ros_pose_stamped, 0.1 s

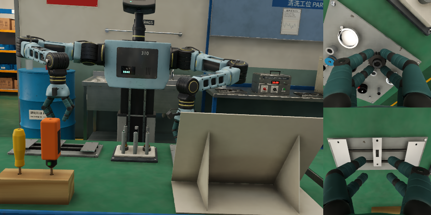R 389 -293 126, 0 0 -100, 0 100 0, 39, tips 18 -28 131, 19 27 131, -19 27 131, -19 -27 131. L 434 208 59, 0 0 -100, -83 -55 0, 10, tips 19 13 131, 19 -14 130, -19 -14 131, -19 14 131. Base. Camera 1563 62 415, -98 4 -19, 4 100 5
right_pose: {position: {x: 0.3887, y: -0.2927, z: 0.1260}, orientation: {x: -0.002, y: -1.000, z: -0.001, w: 0.000}}
right_gripper: {position: 0.0387}
right_thumb: {thumb_x: 0.0185, thumb_y: -0.0276, thumb_z: 0.1307}
right_index: {index_x: 0.0186, index_y: 0.0273, index_z: 0.1308}
right_middle: {middle_x: -0.0186, middle_y: 0.0271, middle_z: 0.1307}
right_ring: {ring_x: -0.0186, ring_y: -0.0270, ring_z: 0.1306}
left_pose: {position: {x: 0.4342, y: 0.2081, z: 0.0592}, orientation: {x: 0.882, y: -0.472, z: 0.001, w: 0.000}}
left_gripper: {position: 0.0103}
left_thumb: {thumb_x: 0.0192, thumb_y: 0.0127, thumb_z: 0.1305}
left_index: {index_x: 0.0186, index_y: -0.0137, index_z: 0.1305}
left_middle: {middle_x: -0.0186, middle_y: -0.0141, middle_z: 0.1308}
left_ring: {ring_x: -0.0186, ring_y: 0.0142, ring_z: 0.1305}
base: {forward: 0.0000, left: 0.0000, turn_left: 0.000}

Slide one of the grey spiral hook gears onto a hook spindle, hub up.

right_pose: {position: {x: 0.3888, y: -0.2931, z: 0.1259}, orientation: {x: -0.002, y: -1.000, z: -0.002, w: 0.000}}
right_gripper: {position: 0.0392}
right_thumb: {thumb_x: 0.0185, thumb_y: -0.0280, thumb_z: 0.1306}
right_index: {index_x: 0.0186, index_y: 0.0280, index_z: 0.1306}
right_middle: {middle_x: -0.0186, middle_y: 0.0278, middle_z: 0.1306}
left_pose: {position: {x: 0.4316, y: 0.1584, z: 0.1007}, orientation: {x: 0.830, y: -0.558, z: 0.000, w: 0.000}}
left_gripper: {position: 0.0005}
left_thumb: {thumb_x: 0.0187, thumb_y: 0.0040, thumb_z: 0.1274}
left_index: {index_x: 0.0186, index_y: -0.0006, index_z: 0.1255}
left_middle: {middle_x: -0.0186, middle_y: 0.0000, middle_z: 0.1255}
left_ring: {ring_x: -0.0186, ring_y: 0.0009, ring_z: 0.1252}
base: {forward: -0.0001, left: -0.0001, turn_left: 0.000}
